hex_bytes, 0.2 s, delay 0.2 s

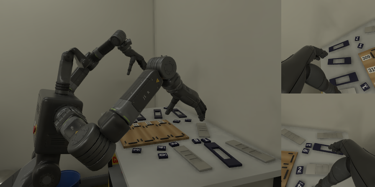R 152 223 766, -7 88 46, 100 9 0, 96, tips 15 -12 123, 21 106 124, 4 106 125, -13 107 122, -28 104 102. L -21 114 1258, 0 100 0, -89 0 -46, 96, tips 15 12 123, 21 -106 124, 4 -106 125, -13 -107 122, -28 -104 102. Base. Camera 404, -1 19 98, 100 3 0

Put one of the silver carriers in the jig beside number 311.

921972A0A8B37EF88F0008008008008008008008008008008008008008008008007FE7FF801800800800000800800800800800800800800800800800800800800800800800800
